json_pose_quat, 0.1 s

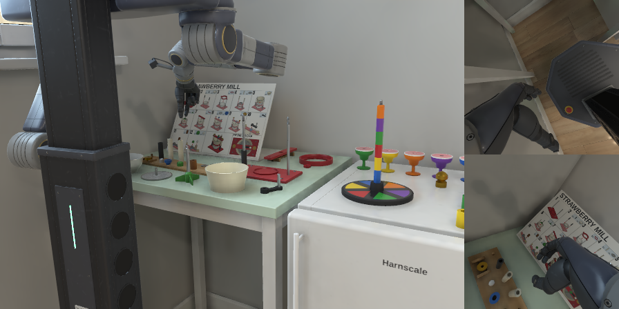R 480 126 1027, -3 10 -99, 94 33 1, 33, tips 15 23 124, 23 70 125, 7 71 126, -10 40 66, -21 39 60. L 86 194 578, -67 -6 -74, -74 -6 67, 96, tips 15 12 123, 21 -106 124, 4 -106 125, -13 -107 122, -28 -104 102. Base. Camera -786 -679 1218, 88 43 -23, 43 -90 -3
{"right": {"position": [0.480, 0.126, 1.027], "rotation": [0.039, -0.578, -0.815, -0.033], "gripper": 0.033, "thumb": [0.015, 0.023, 0.124], "index": [0.023, 0.070, 0.125], "middle": [0.007, 0.071, 0.126], "ring": [-0.010, 0.040, 0.066], "little": [-0.021, 0.039, 0.060]}, "left": {"position": [0.086, 0.194, 0.578], "rotation": [0.264, 0.688, -0.631, -0.242], "gripper": 0.096, "thumb": [0.015, 0.012, 0.123], "index": [0.021, -0.106, 0.124], "middle": [0.004, -0.106, 0.125], "ring": [-0.013, -0.107, 0.122], "little": [-0.028, -0.104, 0.102]}, "base": [0.000, 0.000, 0.000]}

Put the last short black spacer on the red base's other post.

{"right": {"position": [0.468, 0.170, 1.006], "rotation": [0.022, -0.571, -0.820, -0.021], "thumb": [0.014, 0.022, 0.124], "little": [-0.021, 0.040, 0.059]}}
